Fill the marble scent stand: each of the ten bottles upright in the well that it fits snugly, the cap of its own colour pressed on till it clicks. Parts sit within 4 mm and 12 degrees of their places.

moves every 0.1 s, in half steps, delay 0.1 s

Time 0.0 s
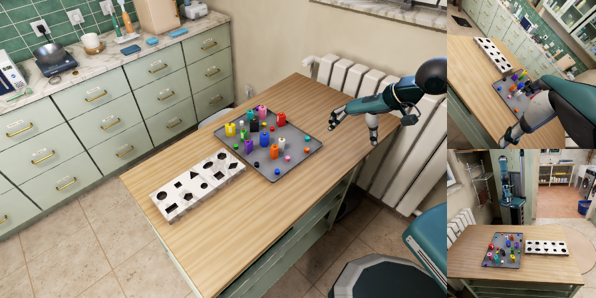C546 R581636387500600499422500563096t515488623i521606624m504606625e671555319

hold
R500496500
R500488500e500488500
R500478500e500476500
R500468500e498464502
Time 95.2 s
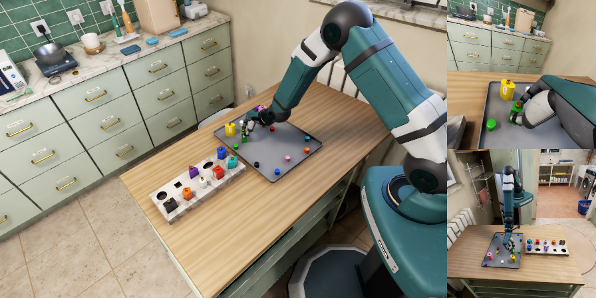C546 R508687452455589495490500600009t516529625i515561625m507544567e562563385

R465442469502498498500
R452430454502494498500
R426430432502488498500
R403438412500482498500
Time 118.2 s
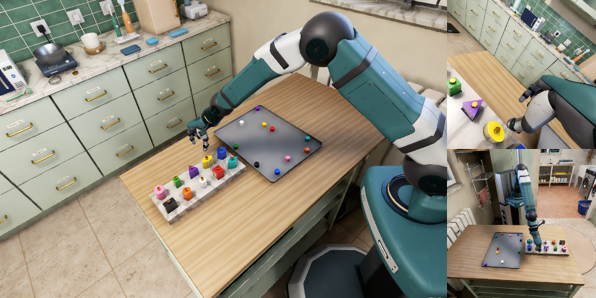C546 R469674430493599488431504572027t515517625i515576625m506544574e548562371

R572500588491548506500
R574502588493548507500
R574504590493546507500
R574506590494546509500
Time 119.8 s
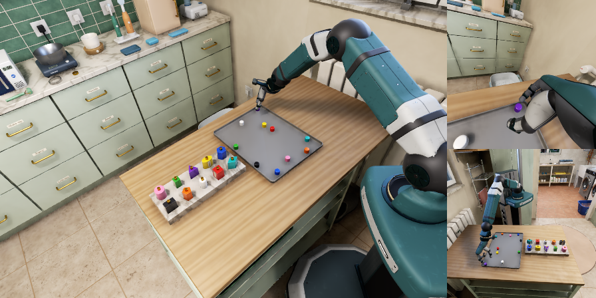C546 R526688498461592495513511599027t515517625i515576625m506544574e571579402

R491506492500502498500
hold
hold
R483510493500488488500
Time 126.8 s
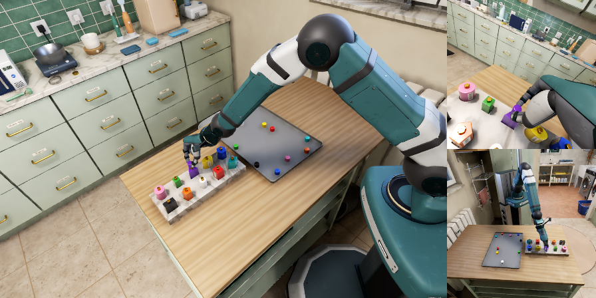C546 R458676405475595479436500577006t516532624i516561625m507545563e543561362

R485514464
R484516466
R484518468
R484516468
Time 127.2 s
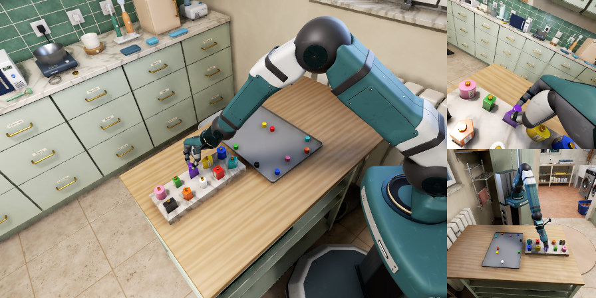C546 R458679405475595479436500577006t515532624i516561625m507545563e542562362

R484514468
R484512468
R484512468
hold
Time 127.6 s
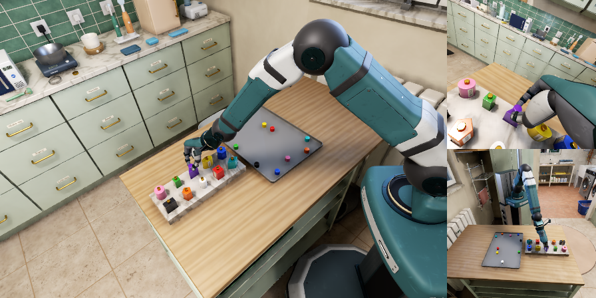C546 R458680405475594479436500577006t516531624i516561625m507545563e541563363

hold
Rt501506499i501495499
R484508466t500499500i500499500
R484506466t500498500i500502500
R484502466t500496500i500504500
R486492469t500490500i500511500m500500502
R491482474t500490500i499511500m500501504
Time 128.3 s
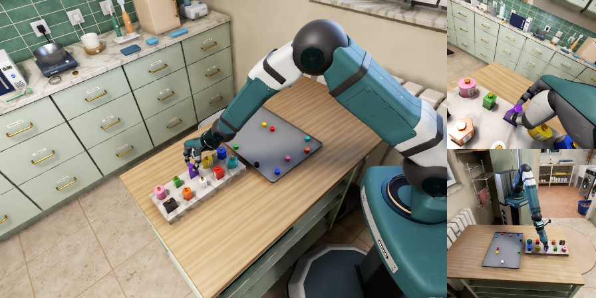C546 R458679405475595479436500577014t516527624i516566625m507545563e542563363

R505476487505504497500t500494500i499507500m500498508
R520478504507504493500m500498508
R538484524511500488500m500499506
R552494537516496483500m500500503
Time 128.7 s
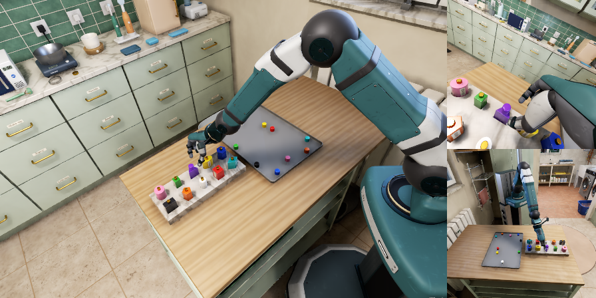C546 R467675413480597483436500577022t515520624i515573625m507543573e547558364

R564502547521490478500m500500502
R566508556523486476500
R566516556521486476500
R565524554520488480500
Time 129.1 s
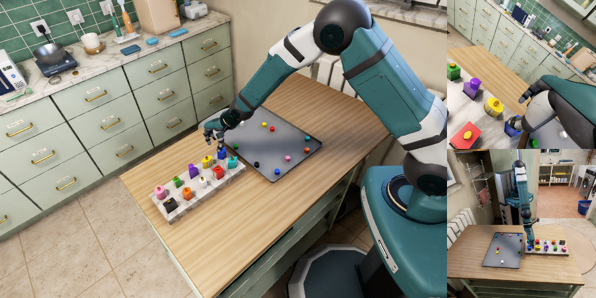C546 R483676428494600494429500570022t515520624i515573625m507543574e553557370

R554532545518494483500
R542540537513498488500
R526546522508502491500
R513546509505504495500
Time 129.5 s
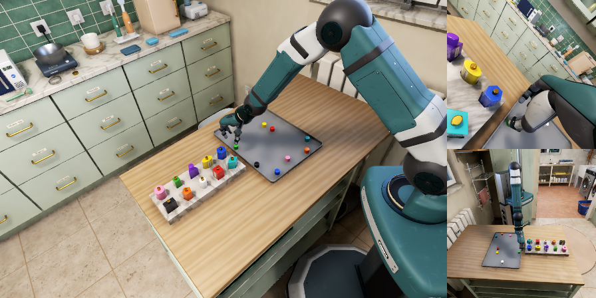C546 R496684440502600502426500568022t515520624i515573625m507543574e556560377

R499540496
R488530487
R483518482
R483508480502502498500
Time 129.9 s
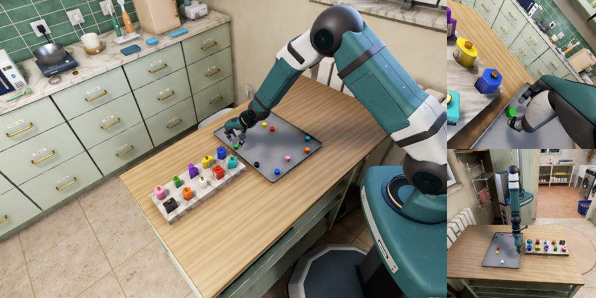C546 R498690442503600502427500568022t515520624i515573625m507543574e554564381

hold
hold
R480514480t500505500i500495500
R479526482
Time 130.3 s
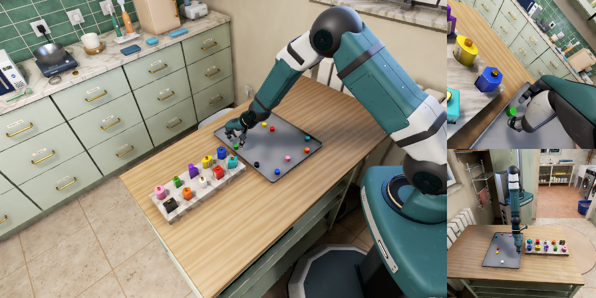C546 R498692442503600503427500568019t516523624i515571625m507543574e554565381

R481528482t500505500i500495500
R481520482t500505500i500495500
R482510480i500495500
Rt499504500i500495500
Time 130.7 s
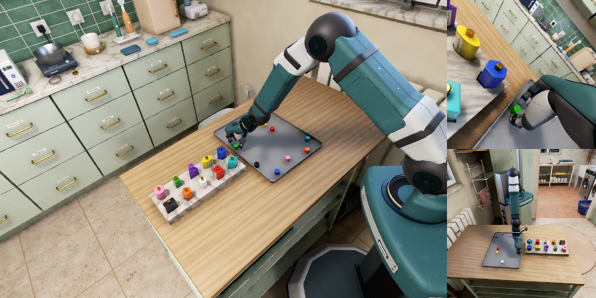C546 R498695443503600503427500568011t516528624i515565626m507543574e553568383

Rt499504500i500495500
Rt499504500i500495500
Rt500502500
R482498480t501504499i501495499
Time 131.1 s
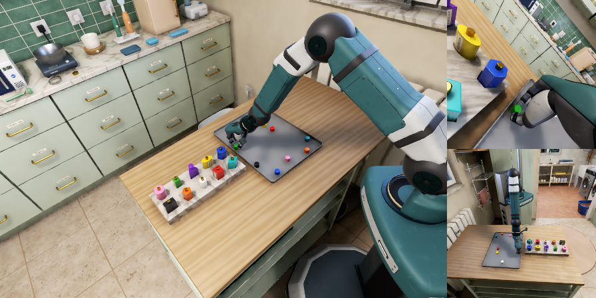C546 R498695442503600503427500568007t515530625i515562626m507543574e553568383

R480484480t501509497i501491497m500500497
R476466477t501512496i502488496
R468444467502498498500i502489496m500500497
R456430455502496498500t501513496i502488496m500500497
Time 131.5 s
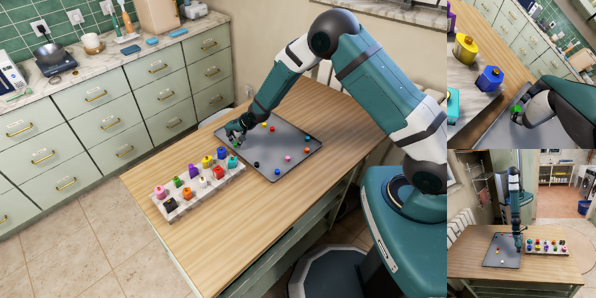C546 R497689442502600503426500568005t515531624i516560626m507543571e554563380

R435424434502490498500m500500497
R413428414501484496500m500500497
R398444398501480496500
R388460388502478498500m500500497
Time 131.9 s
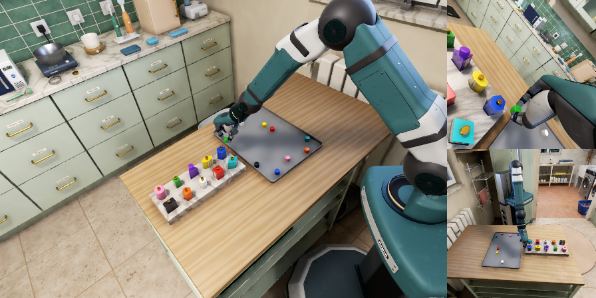C546 R485674430502600503419500559005t515531624i516560625m507543568e554556370

R383476381502478498500
R382486377502478498500
R384496375502480498500t502512497m500500497
R387500378502482498500
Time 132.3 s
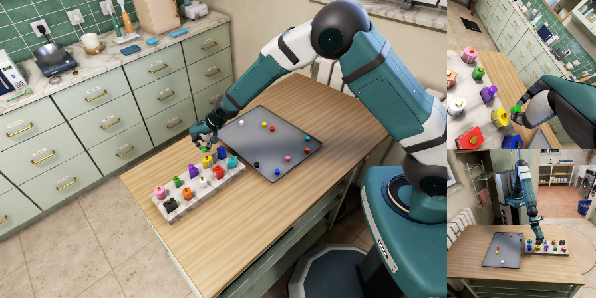C546 R465670413502600503410500544005t515531624i516560625m507544565e547557362

R398506386502484498500
R411510395504486501500m500501499
R426516408504490501500
R440518421502494498500
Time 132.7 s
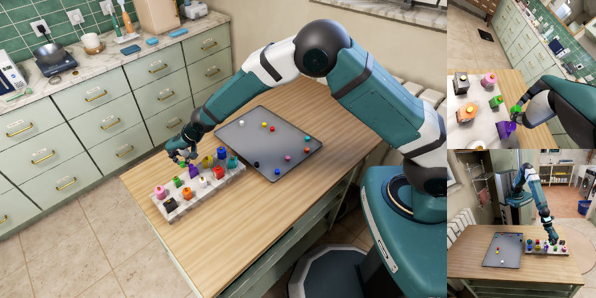C546 R449672398501600503405500532006t515531624i516560625m507544563e539563357

R457520437502498498500
R472520448504500501500
R484514458
R487506463
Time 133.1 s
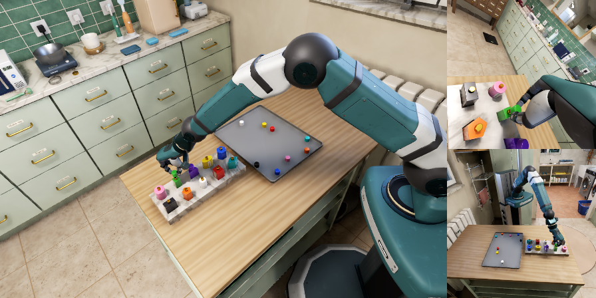C546 R444675394501600503405500530006t515531624i516560625m507545563e536566356

hold
hold
R487504465
R487510465
R487514465
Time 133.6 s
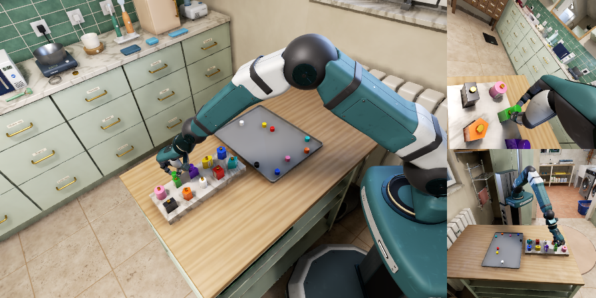C546 R444676394501600503405500530006t515531624i516560625m507545563e535567356

R489516465
R489518465504502499500
R489518465
R488514467
